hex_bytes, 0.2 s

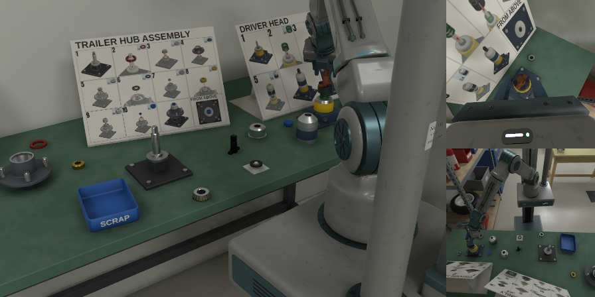R 291 493 1393, 20 79 57, 94 0 -34, 42. Camera 648, -1 47 88, 100 2 0

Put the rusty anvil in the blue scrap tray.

7DB8068858008008009DF
